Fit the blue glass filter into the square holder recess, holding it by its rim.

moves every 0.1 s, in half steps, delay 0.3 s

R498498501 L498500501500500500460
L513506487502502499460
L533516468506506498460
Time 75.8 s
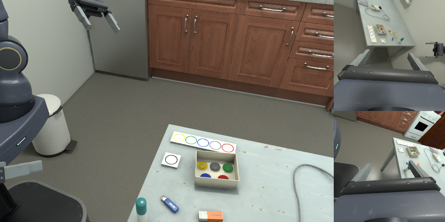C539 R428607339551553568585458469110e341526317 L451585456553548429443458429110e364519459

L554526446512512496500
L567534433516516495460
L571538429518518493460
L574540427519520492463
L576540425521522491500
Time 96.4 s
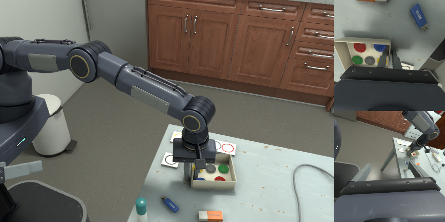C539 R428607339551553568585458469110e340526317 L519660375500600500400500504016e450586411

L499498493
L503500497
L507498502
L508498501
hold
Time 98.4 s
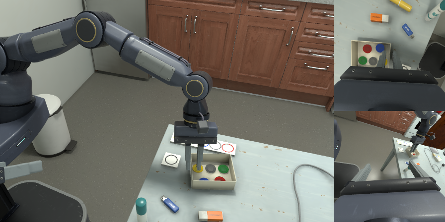C539 R428607339551553568585458469110e340526317 L521648373499590456400500502033e453574431

L516532492
L504538486
L499540486
L498526491
hold
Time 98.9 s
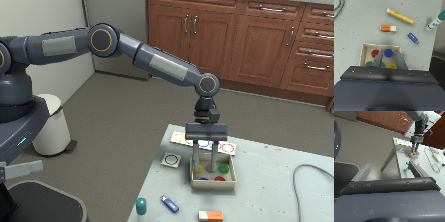C539 R428607339551553568585458469110e340526317 L528652371499576436400500502037e457588435

L497500500
hold
hold
L496502498
L495506494
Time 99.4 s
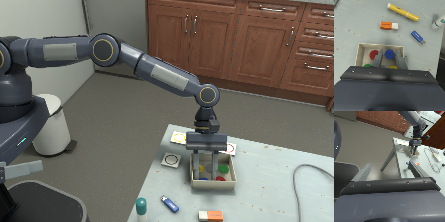C539 R428607339551553568585458469110e340526317 L528657369499577436400500502037e458591434

L495508491
L497506493
L496502495
hold
hold
L498498501500500500497
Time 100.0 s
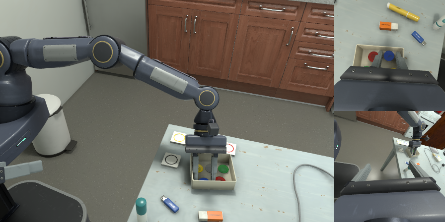C539 R428607339551553568585458469110e340526317 L527659368499577436400500502037e458592433

hold
hold
hold
hold
L498498501500500500497
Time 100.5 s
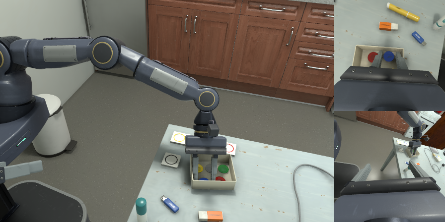C539 R428607339551553568585458469110e340526317 L527659367499577436400500502037e458592432

hold
L496498501500500500497
L496498501
hold
L498500501500500500497
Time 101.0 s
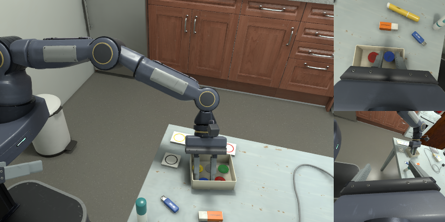C539 R428607339551553568585458469110e340526317 L527658367498577436400500502032e457592432

L500492503
L499480506
L499460508
L499444511
L490440519500496500500
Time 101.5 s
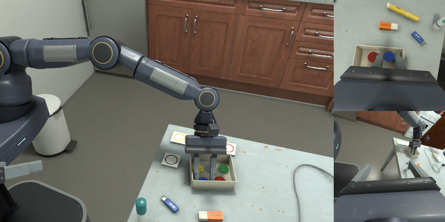C539 R428607339551553568585458469110e340526317 L528657368498577436400500502031e457591433

L473448530500492500500e486418553
L457460545500484500500
L446478554502478499500
L440494559503472500500
L437506559501468502500
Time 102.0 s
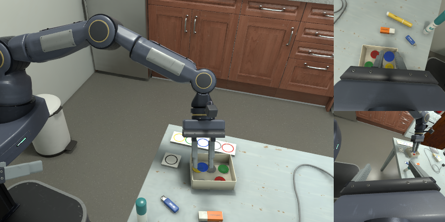C539 R428607339551553568585458469110e340526317 L523645374502577436400500496031e454574443

L438516560500466500500
L443526557498468501500
L451530548498474501500
L462534536498482501500
L473530524500488500500
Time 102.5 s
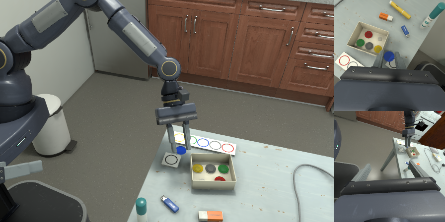C539 R428607339551553568585458469110e340526317 L509647388520577439405500469031e444555458

L486518511
hold
hold
hold
L504508486
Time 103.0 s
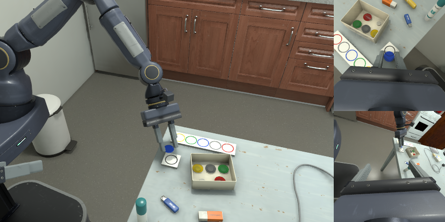C539 R428607339551553568585458469110e341526317 L503653394526577441408500460031e442554463

L510518471
L510522468
L506518479
L502512493
L499508498
hold
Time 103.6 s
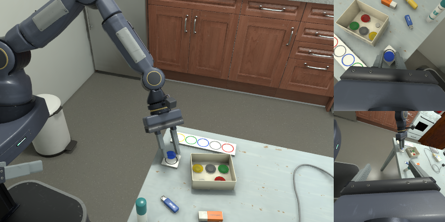C539 R428607339551553568585458469110e340526317 L505656389525577441408500460031e445558459

hold
hold
L498498501500500500505
hold
hold
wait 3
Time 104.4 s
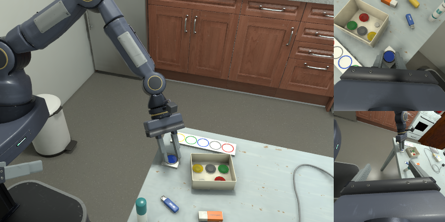C539 R428607339551553568585458469110e340526317 L506658388526577441408500460031e446559459

L497498500
L496498498
L493498498
L493498498
L493498498
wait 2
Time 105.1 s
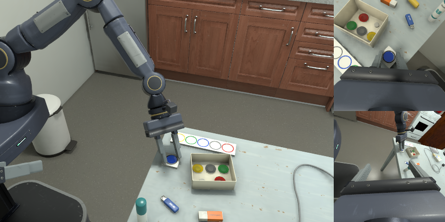C539 R428607339551553568585458469110e340526317 L505658388526577441408500460036e446558459

hold
L498478501
L497458503500500500524
L492436506504500502500
L487430513511500504500
L481418521515500506500
